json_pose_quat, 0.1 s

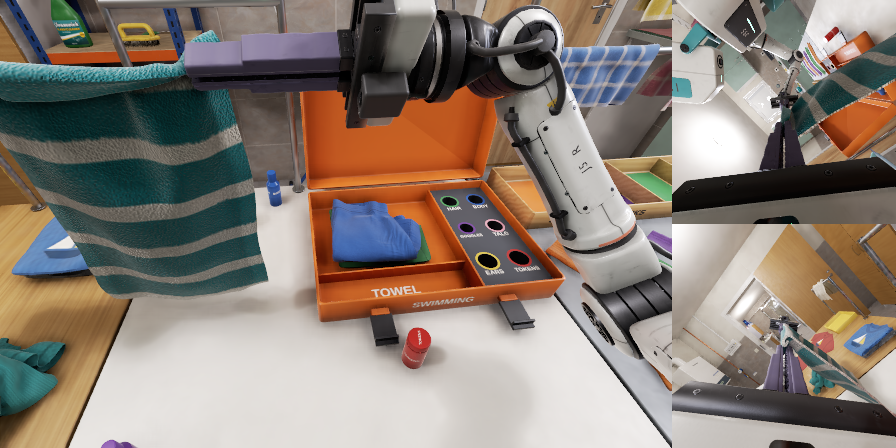R 430 74 1196, -3 100 0, 55 1 -83, 4. L 424 277 1196, 2 -100 1, 55 1 -84, 4. Base. Head -5 42. Camera 153 -7 1269, 74 -7 -67, -9 -100 0
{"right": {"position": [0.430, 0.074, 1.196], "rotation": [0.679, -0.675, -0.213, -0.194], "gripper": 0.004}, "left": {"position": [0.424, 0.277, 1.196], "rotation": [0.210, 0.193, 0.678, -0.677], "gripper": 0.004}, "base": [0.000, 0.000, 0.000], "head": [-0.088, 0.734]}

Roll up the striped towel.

{"right": {"position": [0.426, 0.074, 1.193], "rotation": [0.663, -0.656, -0.265, -0.244], "gripper": 0.000}, "left": {"position": [0.419, 0.276, 1.194], "rotation": [0.263, 0.247, 0.660, -0.659], "gripper": 0.000}}
